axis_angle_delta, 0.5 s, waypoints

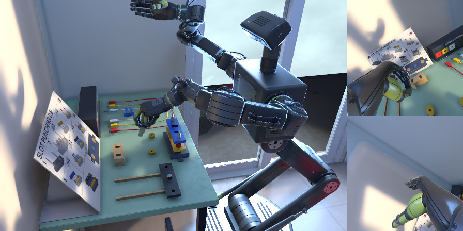R 468 -205 565, 84 51 17, 51 -86 2, 96, tips 15 -12 123, 21 106 124, 4 106 125, -13 107 122, -28 104 102. L 509 -1 163, 31 -13 -94, -95 -2 -31, 21, tips 15 -27 124, 24 -63 125, 6 -63 125, -10 -42 57, -22 -41 51. Camera 608 1001 815, -18 -83 -52, -98 21 0

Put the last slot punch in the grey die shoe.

right position: 0.0 0.0 -0.1
left position: -10.6 -1.8 2.5; rotation: 0.42 0.91 0.01 16.3; gripper: 0.7; thumb: 0.1 -1.4 -0.4; index: -0.1 0.7 -0.2; middle: 0.0 0.7 -0.3; ring: 0.0 -0.1 -0.1; little: 0.0 -0.1 -0.1
